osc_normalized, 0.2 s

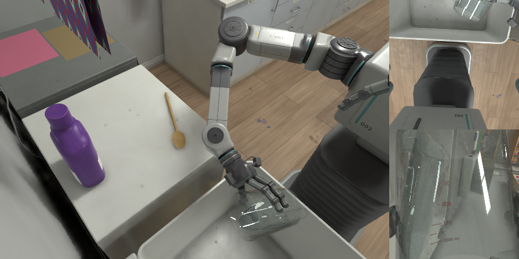R 553 -106 136, 10 96 -28, -16 29 94, 105, tips 0 -61 145, 12 61 147, -12 62 147. L 413 -40 436, 0 0 -100, 0 -100 0, 126, tips 0 75 145, 12 -74 147, -12 -74 147. Camera 887 -43 805, -43 -45 -78, -76 65 4

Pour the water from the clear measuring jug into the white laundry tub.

[0.048, 0.006, 0.016, 0.083, 0.220, 0.038, -0.43, 0.000, 0.000, 0.000, 0.000, 0.000, 0.000, 0.000, 0.000, 0.000, 0.000, 0.000, 0.000, 0.000, 0.000, 0.000, -1.00, 0.000, 0.000, 0.000, 0.000, 0.000, 0.000, 0.000, 0.000, 0.000]
